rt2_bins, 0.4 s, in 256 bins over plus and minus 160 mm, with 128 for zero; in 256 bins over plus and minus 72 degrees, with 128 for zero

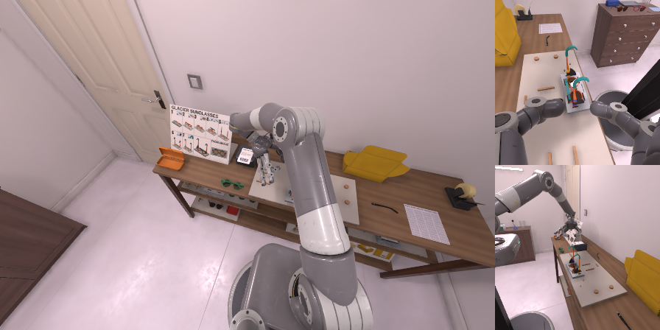R 527 170 227, -21 -82 -53, -97 25 0, 34, tips 0 -30 158, 30 125 157, 0 28 160, -30 125 157. Base. Camera 11 179 869, 58 18 -80, 30 -96 0

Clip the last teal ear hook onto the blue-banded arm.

1 128 128 128 128 128 128 198 128 128 128 128 128 128 128 128 128 128 128 128 128 128 128
